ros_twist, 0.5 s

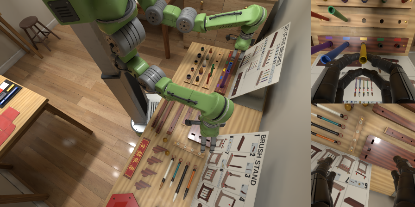R 383 -446 178, 0 0 -100, 0 100 0, 126, tips 18 -74 147, 18 74 147, -18 74 147, -18 -74 147. L 601 26 138, 0 0 -100, 39 92 0, 9, tips 18 12 145, 18 -13 146, -18 -5 143, -18 4 142. Base. Camera 279 -664 866, -16 47 -87, 99 7 -15

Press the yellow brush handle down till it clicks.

right_twist: {linear: {x: 0.000, y: 0.000, z: 0.000}, angular: {x: 0.00, y: 0.00, z: 0.00}}
right_gripper: {position: 0.126}
right_thumb: {thumb_x: 0.000, thumb_y: 0.000, thumb_z: 0.000}
right_index: {index_x: 0.000, index_y: 0.000, index_z: 0.000}
right_middle: {middle_x: 0.000, middle_y: 0.000, middle_z: 0.000}
right_ring: {ring_x: 0.000, ring_y: 0.000, ring_z: 0.000}
left_twist: {linear: {x: -0.004, y: 0.002, z: -0.022}, angular: {x: 0.00, y: 0.00, z: 0.00}}
left_gripper: {position: 0.000}
left_thumb: {thumb_x: 0.000, thumb_y: 0.000, thumb_z: 0.000}
left_index: {index_x: 0.000, index_y: 0.000, index_z: 0.000}
left_middle: {middle_x: 0.000, middle_y: 0.000, middle_z: 0.000}
left_ring: {ring_x: 0.000, ring_y: 0.000, ring_z: 0.000}
cmd_vel: {linear: {x: 0.000, y: 0.000}, angular: {z: 0.000}}
